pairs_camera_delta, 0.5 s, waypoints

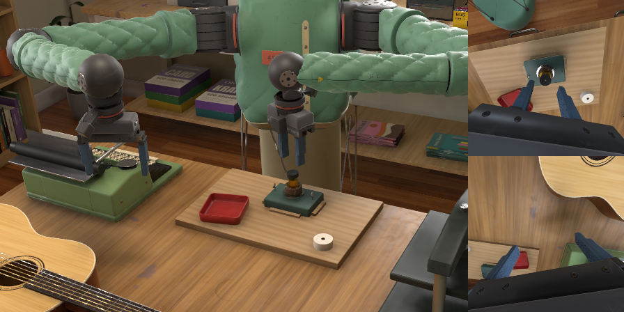R -244 27 1518, 7 88 47, -99 0 16, 110. L 135 0 1684, 8 88 47, 59 33 -73, 46. Camera 949, -7 -88 -47

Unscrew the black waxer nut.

R: position x=+0 y=+1 z=+0 rotation rx=+0.0 ry=+0.0 rz=+0.1 | L: position x=+3 y=+38 z=+21 rotation rx=-0.1 ry=-0.4 rz=+0.0
